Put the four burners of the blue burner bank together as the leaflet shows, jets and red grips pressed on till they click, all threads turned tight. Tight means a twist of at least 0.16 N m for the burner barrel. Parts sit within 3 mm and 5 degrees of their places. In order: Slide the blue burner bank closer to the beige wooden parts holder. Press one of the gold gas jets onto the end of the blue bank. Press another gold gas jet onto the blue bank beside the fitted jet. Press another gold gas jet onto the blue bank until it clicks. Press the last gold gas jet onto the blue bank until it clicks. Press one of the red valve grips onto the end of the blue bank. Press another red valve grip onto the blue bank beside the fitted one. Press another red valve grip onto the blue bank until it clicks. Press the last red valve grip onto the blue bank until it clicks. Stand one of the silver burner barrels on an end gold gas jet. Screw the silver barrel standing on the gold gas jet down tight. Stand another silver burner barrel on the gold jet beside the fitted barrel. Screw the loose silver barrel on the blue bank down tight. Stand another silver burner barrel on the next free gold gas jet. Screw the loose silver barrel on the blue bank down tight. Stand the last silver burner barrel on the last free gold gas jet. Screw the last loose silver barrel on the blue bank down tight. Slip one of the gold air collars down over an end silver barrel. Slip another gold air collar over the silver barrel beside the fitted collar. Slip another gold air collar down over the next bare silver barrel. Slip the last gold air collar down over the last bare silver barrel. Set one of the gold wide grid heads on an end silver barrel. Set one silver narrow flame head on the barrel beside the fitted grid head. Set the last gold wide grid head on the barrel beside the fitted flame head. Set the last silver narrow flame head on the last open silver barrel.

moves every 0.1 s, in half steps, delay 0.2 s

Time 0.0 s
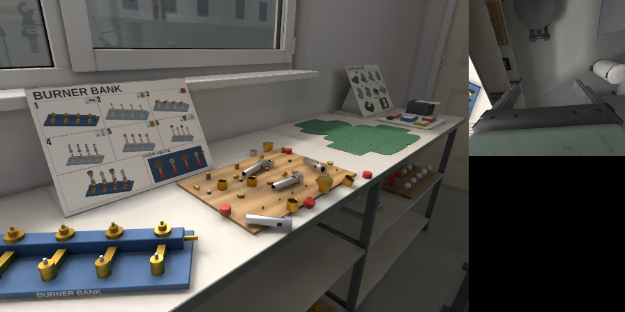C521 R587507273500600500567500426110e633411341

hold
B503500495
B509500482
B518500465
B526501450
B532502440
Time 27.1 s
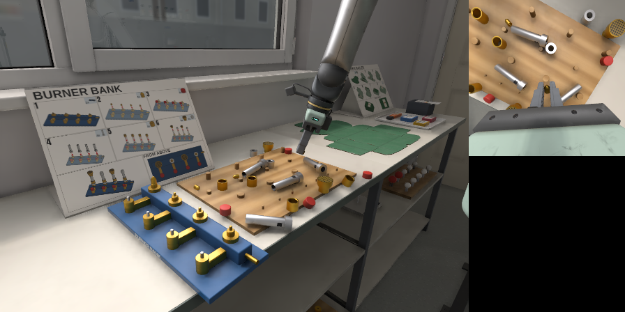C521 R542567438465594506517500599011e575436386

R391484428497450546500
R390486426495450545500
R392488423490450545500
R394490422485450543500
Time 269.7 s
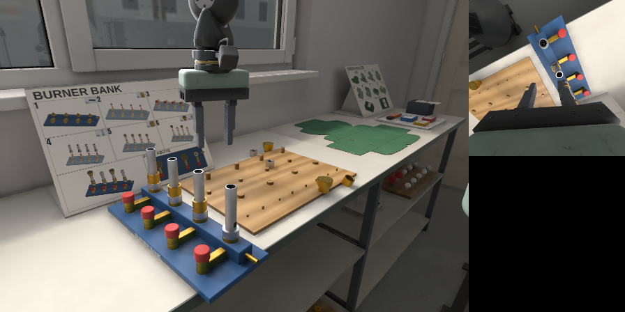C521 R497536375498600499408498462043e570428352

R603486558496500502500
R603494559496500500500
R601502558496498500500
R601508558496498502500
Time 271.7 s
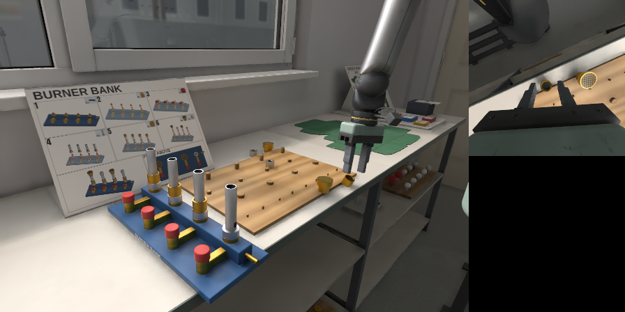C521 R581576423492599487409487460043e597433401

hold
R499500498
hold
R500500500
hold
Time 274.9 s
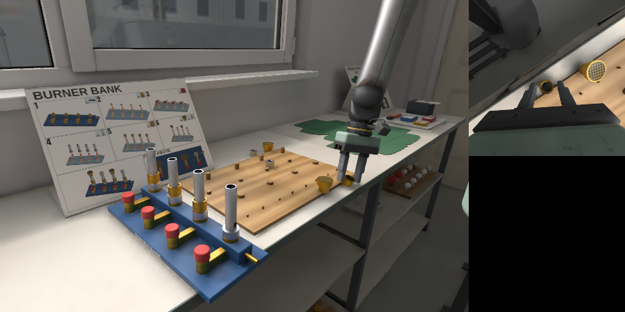C521 R580584425486597481405482476043e597440409

hold
hold
R500500500500500500460
R500500500500500500460
R500500500500500500466
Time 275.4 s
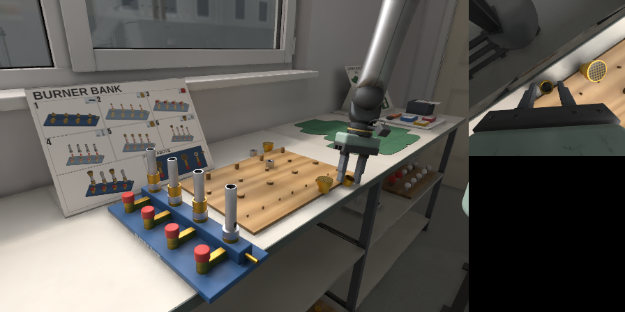C521 R580583425486597482405481476043e598440409

hold
R500498500
R501482497
R499462494
R486434485499504498500
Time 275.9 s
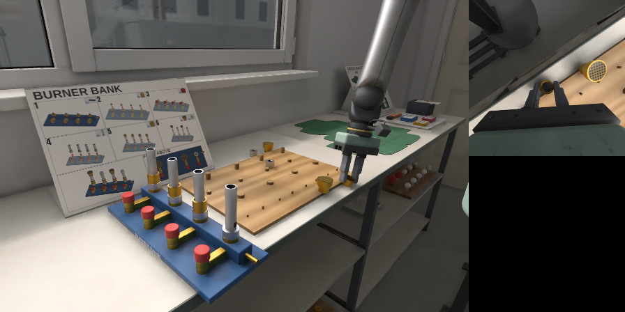C521 R580583425486597482405481476026e598439408

R469412473496508497500
R450410455496512495500
R435420442495516494500
R424434432493518494500
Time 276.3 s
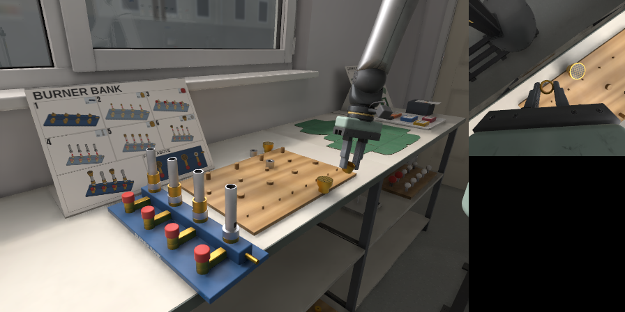C521 R575567420486597481404482480026e596427391

R418446426493520494500
R415456423492522493500
R413464419492522493500
R411470420491524495500
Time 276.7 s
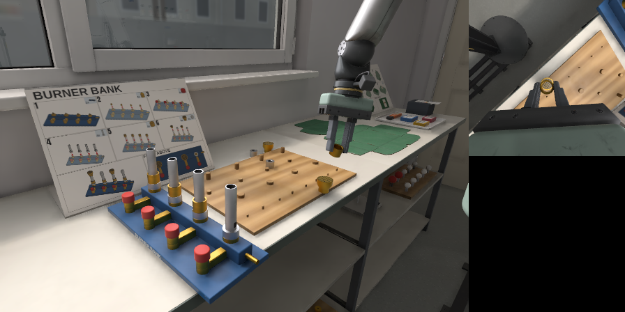C521 R558553405488597478401487495026e592420374

R409474419492524497500
R408480418491524495500
R408484418489524496500
R408486418490524498500
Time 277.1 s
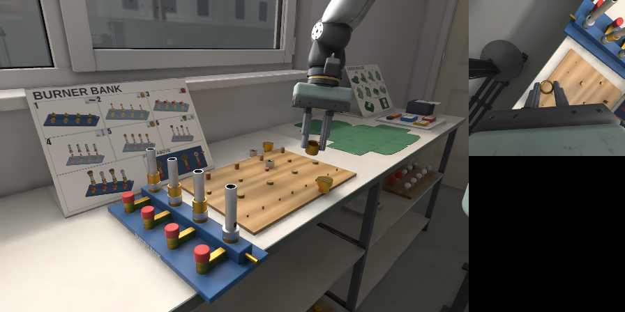C521 R538546386488596475401492514026e587420363

R410490417490524498500
R410496417490524498500
R409498421490522498500
R421502431492520497500
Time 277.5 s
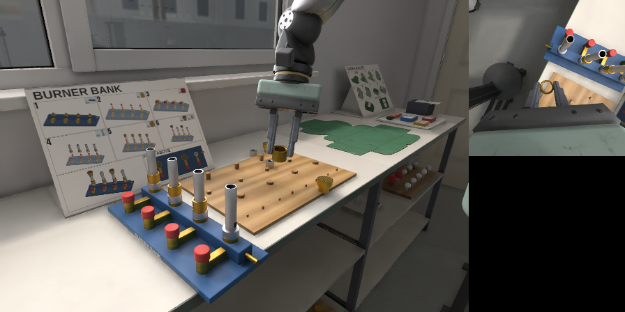C521 R517544368486594470405496532026e579423356

R438506443493516499500
R461512465496510500500e479516499
R482514484498506501500e487510506
R494508496e493504503
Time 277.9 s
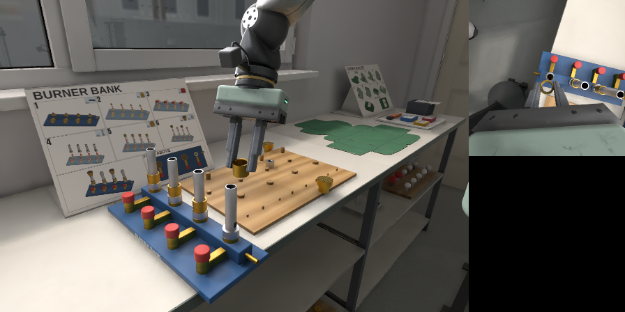C521 R501545353483593467411500545026e572427352

R497502499e498502501
Re500502500
R501500502
hold
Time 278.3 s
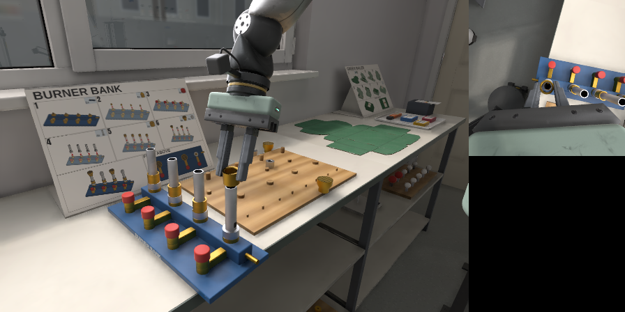C521 R500547352483593467412500547026e571428353

hold
hold
R501504502
R501508502
R501514502
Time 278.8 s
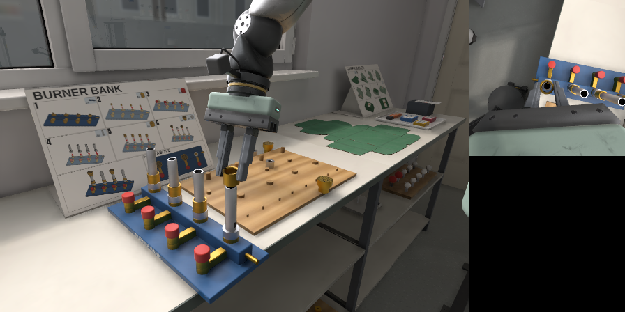C521 R500547352483593467411500547026e571428353

R500522500
R500534500
R500554500
R500570500
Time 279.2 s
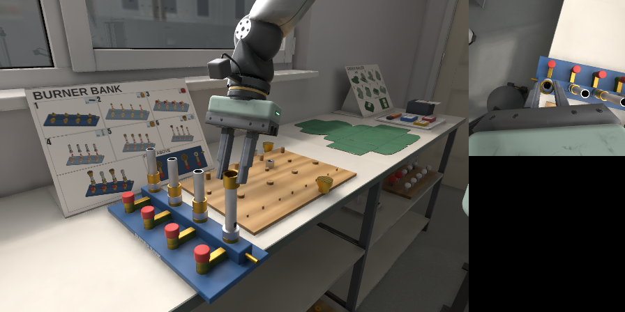C521 R500548353482592466411500546026e569429354

R500572500
R501570502
R501548502
R501534502
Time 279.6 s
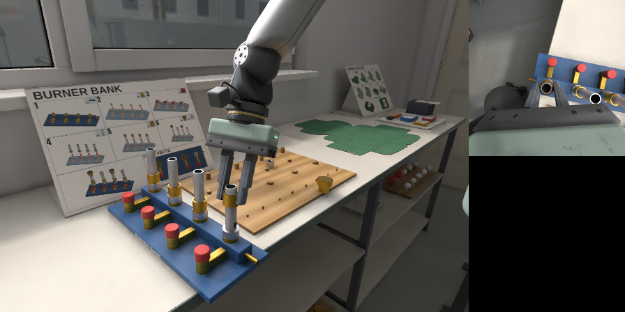C521 R500562352483593466411500546026e562436357

R501524502
R501512502
R501504502
hold
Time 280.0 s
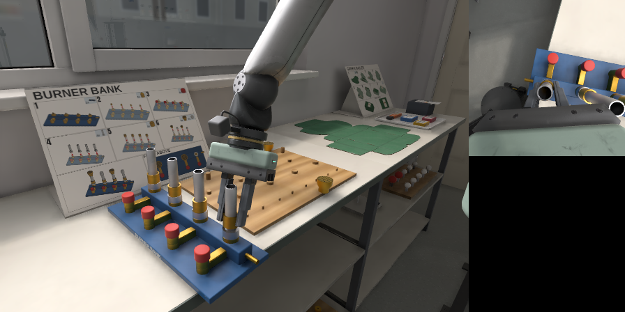C521 R500569352482593466411500546026e559440359

hold
R501500502500500500514
hold
hold
